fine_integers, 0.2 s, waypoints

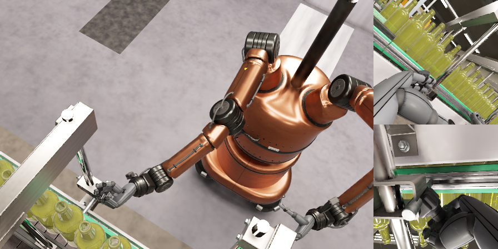R 777 -353 999, 31 -77 56, 95 27 -16, 1, tips 14 26 101, 15 40 99, 5 38 56, -9 36 47. L 568 149 1012, 23 -96 15, -97 -23 1, 81, tips 13 10 103, 18 -89 104, 3 -89 105, -11 -90 102. Camera 1018 -32 2102, -46 -17 -87, -51 85 10
77651,-35280,99884,4987,9238,-12607,78,1361,2572,10120,1522,4023,9909,549,3795,5625,-853,3569,4681,56839,14934,101233,12581,-9863,14516,8060,1261,1027,10332,1775,-8897,10428,332,-8946,10526,-1057,-9014,10208

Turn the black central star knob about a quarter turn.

78067,-36045,99731,4333,9688,-12352,0,1735,5369,8919,1822,2323,8909,583,3754,5488,-850,3552,4684,56935,14811,101190,12598,-9870,14507,8060,1260,1026,10333,1776,-8897,10428,332,-8946,10527,-1057,-9014,10208
